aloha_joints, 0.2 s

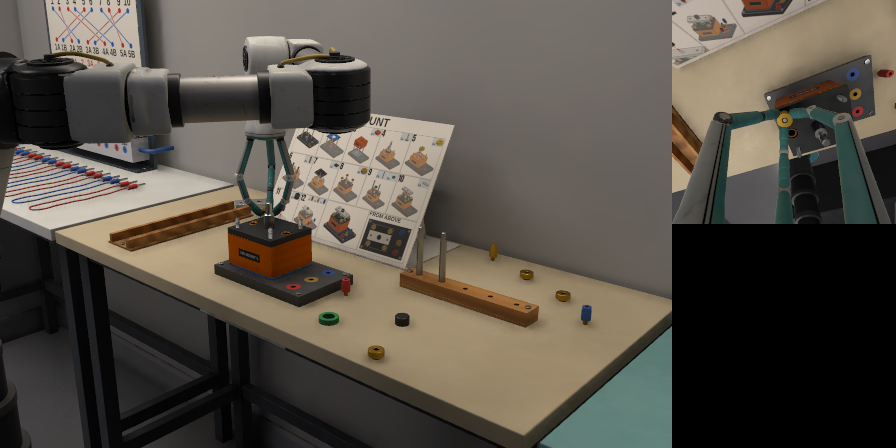R joints 96 72 -89 105 -88 93 19, 468 -343 114, -1 1 -100, -97 -22 1, 17, tips 0 -13 199, 13 8 198, -15 9 199. Torso joints 313. Base. Camera -829 -868 532, 91 27 -31, 28 -96 -1
[1.673, 1.264, -1.548, 1.829, -1.538, 1.628, 0.339, 0.10, 0.000, -0.013, 0.199, 0.013, 0.008, 0.198, -0.015, 0.009, 0.199, 0.313, 0.000, 0.000, 0.000]

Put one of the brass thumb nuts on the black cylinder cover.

[1.663, 1.277, -1.538, 1.837, -1.539, 1.621, 0.998, 0.01, -0.001, 0.005, 0.193, -0.012, -0.003, 0.188, 0.012, -0.007, 0.187, 0.313, 0.000, 0.000, 0.000]
